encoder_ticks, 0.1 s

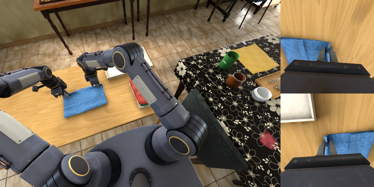R joints -26 79 5 53 -23 60 -51, 557 101 15, -2 3 -100, -100 -4 2, 15. L joints 23 54 17 79 -40 53 -75, 547 301 16, -2 -4 -100, 100 5 -3, 15. Torso joints 511. Base. Camera 35 -20 726, 45 -16 -88, -33 -94 0
1757,2944,2102,2650,1781,2733,1465,15,2312,2662,2236,2943,1589,2649,1199,15,511,0,0,2048

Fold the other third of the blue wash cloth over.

1756,2940,2101,2660,1781,2727,1468,15,2314,2659,2236,2951,1589,2644,1201,15,511,0,0,2048
